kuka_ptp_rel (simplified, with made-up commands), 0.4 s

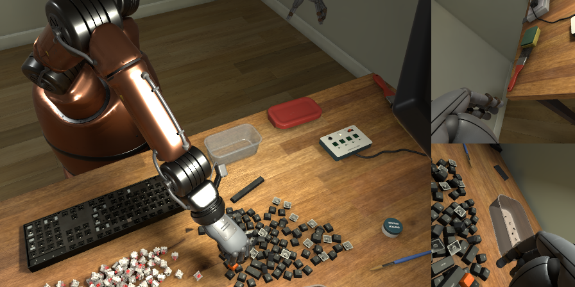R joints 10 36 -27 96 2 4 -6, 529 -455 76, -1 0 -100, 88 -47 -1, 18, tips 13 18 104, 13 61 106, 5 36 63, -9 34 56. L joints -2 29 -19 88 1 24 -18, 594 303 196, 0 0 -100, -100 0 0, 81, tips 13 10 103, 18 -89 104, 3 -89 105, -11 -90 102. Torso joints 19. Camera 580 -796 770, -16 66 -73, 97 24 0

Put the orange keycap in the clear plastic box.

R: PTP_REL {A1 0.72, A2 1.01, A3 0.61, A4 -0.30, A5 0.15, A6 -0.78, A7 -0.09}
R: GRIP(18.4)
L: PTP_REL {A1 5.34, A2 0.06, A3 2.80, A4 -3.63, A5 1.82, A6 2.88, A7 -4.59}
